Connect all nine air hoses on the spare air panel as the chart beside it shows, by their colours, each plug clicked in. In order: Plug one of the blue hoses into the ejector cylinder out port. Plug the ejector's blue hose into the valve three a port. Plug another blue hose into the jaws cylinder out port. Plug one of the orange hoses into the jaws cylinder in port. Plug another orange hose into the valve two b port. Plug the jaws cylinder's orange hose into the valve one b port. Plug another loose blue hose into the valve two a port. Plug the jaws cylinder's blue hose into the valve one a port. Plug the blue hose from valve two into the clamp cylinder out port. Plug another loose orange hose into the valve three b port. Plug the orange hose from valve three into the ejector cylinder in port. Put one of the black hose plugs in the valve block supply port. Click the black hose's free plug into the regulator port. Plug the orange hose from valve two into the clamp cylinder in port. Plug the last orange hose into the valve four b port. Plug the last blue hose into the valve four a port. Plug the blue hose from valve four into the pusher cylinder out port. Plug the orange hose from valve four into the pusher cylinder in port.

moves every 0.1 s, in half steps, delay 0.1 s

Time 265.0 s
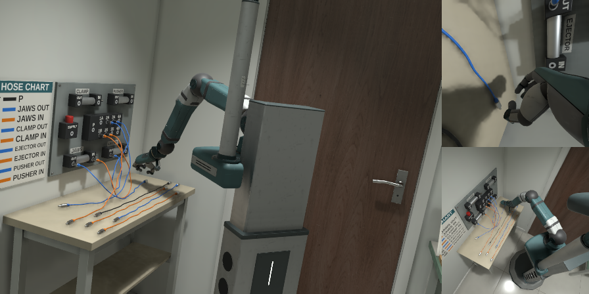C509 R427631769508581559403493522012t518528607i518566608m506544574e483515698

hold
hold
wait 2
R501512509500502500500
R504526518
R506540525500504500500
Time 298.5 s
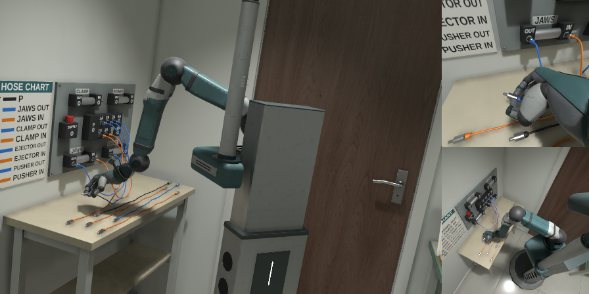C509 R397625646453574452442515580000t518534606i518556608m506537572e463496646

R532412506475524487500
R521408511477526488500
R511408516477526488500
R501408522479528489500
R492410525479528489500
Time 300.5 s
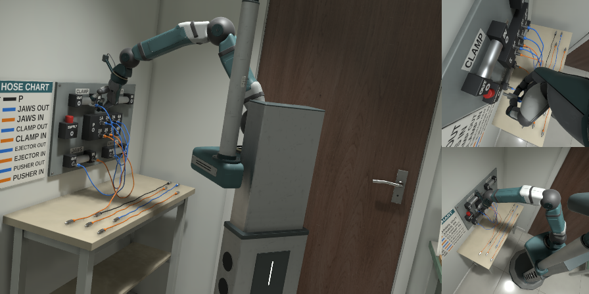C509 R384549670432563462526569568000t518534606i518556608m506537572e494464647

hold
hold
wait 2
R488502504498502499500
R476504509499504497500
R469504511497504497500
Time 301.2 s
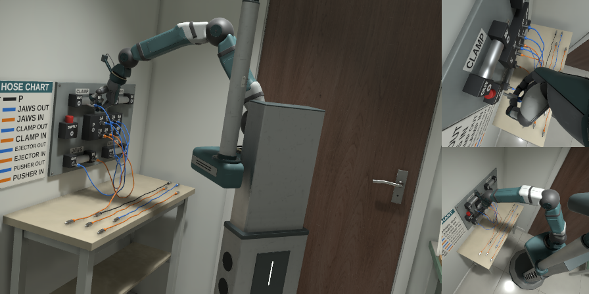C509 R382550671432563462527569567000t518534606i518556608m506537572e492466648

R469504511499504497500
R476502509498504499500
R483500507
R490500505
R493500502
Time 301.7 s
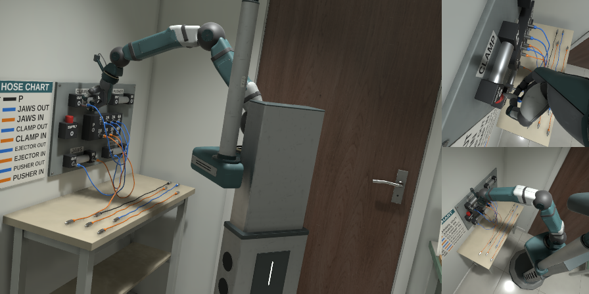C509 R376550673432564463530570565000t518534606i518556608m506537572e487470649

R495500503
R495498503
R495498503
R495498503
hold
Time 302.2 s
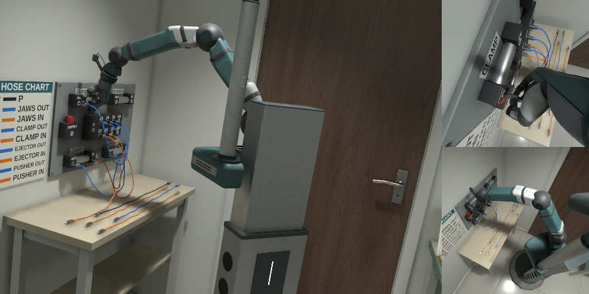C509 R375550673432564463530570565000t517534606i518557608m506537572e485471649

R496500501
hold
hold
R503498499
R507498498
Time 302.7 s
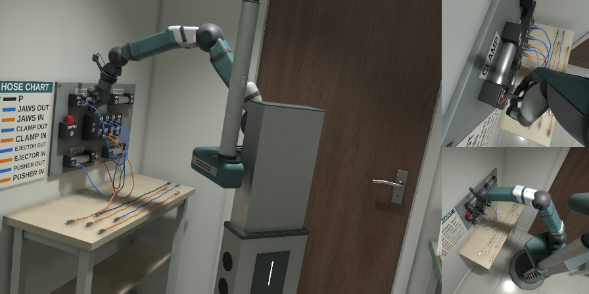C509 R375550673432563463530570565000t518534606i518556608m506537572e486471649

R505498497
R503496499
R498496499
R495498503
R493500502
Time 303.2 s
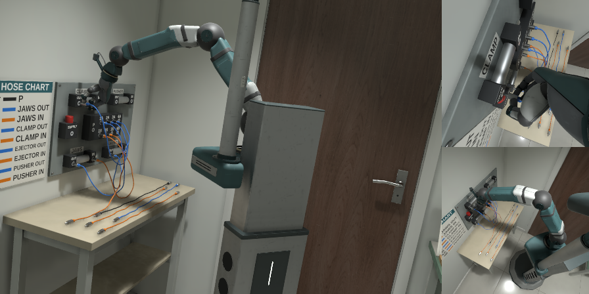C509 R375549673432563463530570565000t518534606i518557608m506537572e486470649

R495500503
R497498501
hold
hold
R497500501t500503499i501496498m500506502
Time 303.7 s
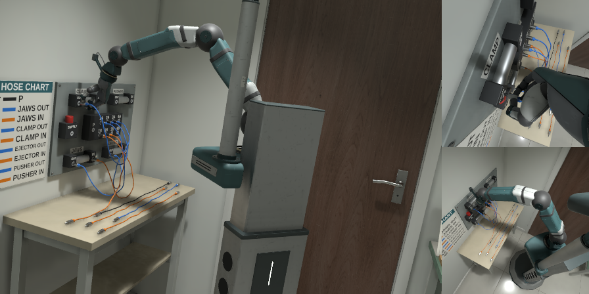C509 R374550673432564463530570565000t518534606i518557608m506537572e485471649

Rt501511495i502489494m500505501
R495500503t502519489i504482488m501503499
R491502503t503521487i505480486m501500497
R489502503m500500497
R488500504m500500497
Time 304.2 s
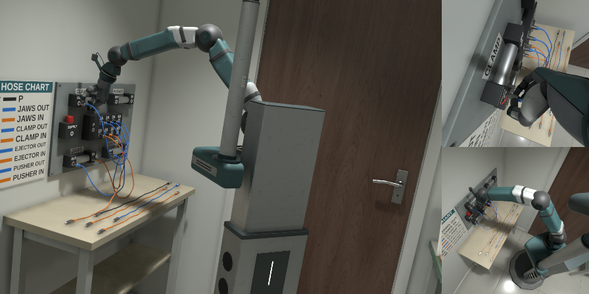C509 R374550673432563463530570565000t516535606i518557608m507541571e485472650

R491500503m500500497
Rm500500497
R496500501
R500500500m500501497
R501500498
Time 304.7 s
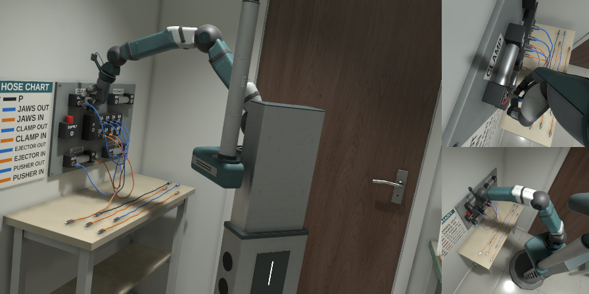C509 R373550674432563463529570565000t516535606i518557608m507542566e484472650

hold
R500500500t504517491i504483489m500501498
Rt503513493i503486492m500501498
Rt502508496i502491495
Rt500503499i500497499m500500501
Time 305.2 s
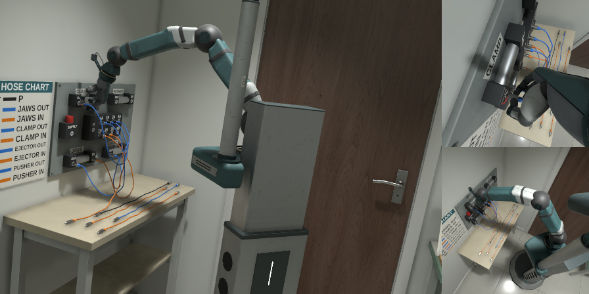C509 R373550674432563463529570565000t517535606i518557608m507543563e484472650

Rt500499500i500501500m500499502
R500500500t500497501i500503500
Rt500496500i500504499
hold
Rt500500499
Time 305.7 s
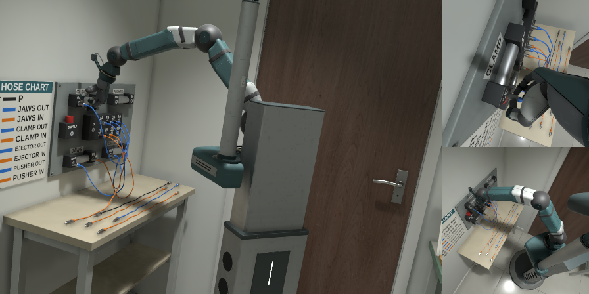C509 R373550674432563463529570565007t517530606i518562608m507542565e485472650

Ri499502500m500500503
Rm500500506
Rt501500500i500501500m500500506
Rm500501506
R507500498
R514502496
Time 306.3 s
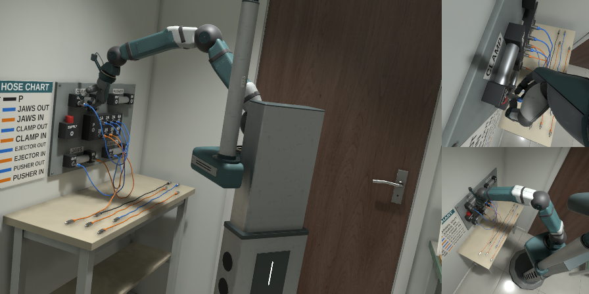C509 R373550674432563463529570565007t518531606i518563608m507543572e485471650

R516502497
R514500496
R509500497m500500501
R504500499
hold
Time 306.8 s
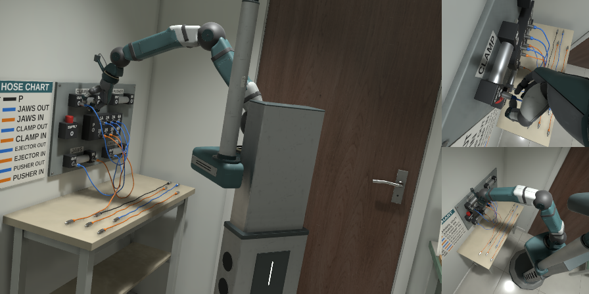C509 R377550673432563463529570565007t518531606i518563608m507543574e487470649

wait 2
R501500498t500505500i500495500
hold
Ri501495500
R500498500t500500501i501495500
Rt500496500i500497500
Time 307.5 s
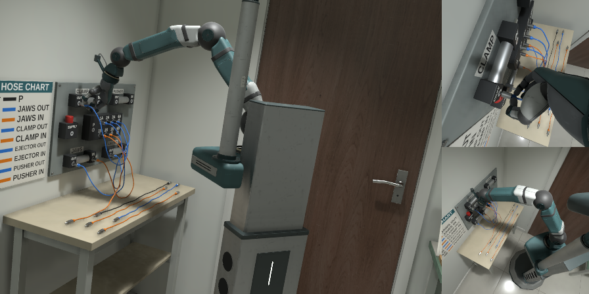C509 R377550672432563463529570565000t518535606i519558608m507543574e487470649

R497498501t500500499i500497498m500500499
R495498503t501505496i501495496m500500497
R495500503t501504498i501497497
R495498503m500500497
R492498504i501496498m500500497
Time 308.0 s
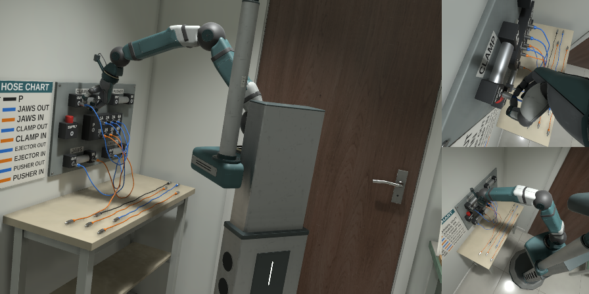C509 R376550673432563463530570565001t518535606i519557607m507543572e487470649

Rt501504498i501495497m500500497
Rt501505498i501493497m500500497
Rt501506497i501492496m500500497
Rt501507497m500500497
Rt501509496i502490495m500500497
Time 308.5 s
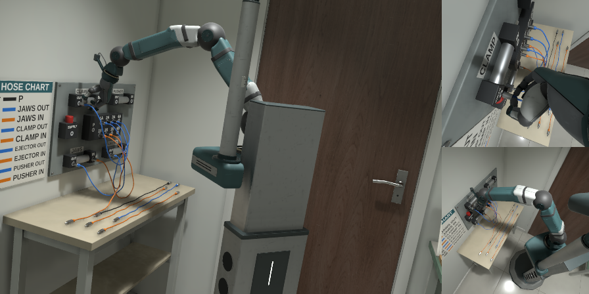C509 R376550673432563463530570565000t517535606i519557607m507543567e487470649

R491500503t502514492i503486491
R486500504i503485491m500501498
R484500505t503516491i504483490
R482502504
R479502506m500501499
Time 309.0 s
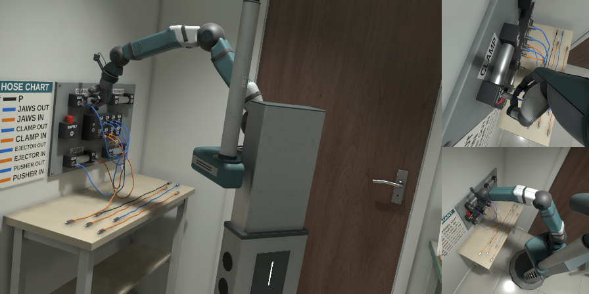C509 R376550673432564463530570565001t516535605i518557608m507544564e486471650

R477500505
R487502502
R494502500
hold
hold
